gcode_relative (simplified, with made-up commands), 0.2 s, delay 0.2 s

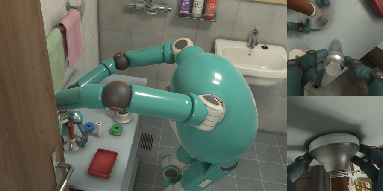R 585 66 781, -2 71 -70, -99 6 8, 73, tips 0 -48 145, 12 48 147, -12 36 146. L 628 163 866, 2 -3 -100, -51 86 -3, 26, tips 0 22 144, 12 -21 146, -12 -21 146. Base. Camera 361 991 1766, -7 -79 -60, -100 4 6

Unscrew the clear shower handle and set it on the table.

T1 G91 G1 X0.0 Y0.0 Z0.0 A0.0 B0.0 C0.0 S58.1
T2 G91 G1 X0.1 Y0.0 Z-0.8 A0.0 B0.0 C0.0 S26.6
T2 M100 (thumb) 0.0 16.8 6.0
T2 M100 (index) 0.0 -14.6 4.5
T2 M100 (middle) 0.0 -14.5 4.5
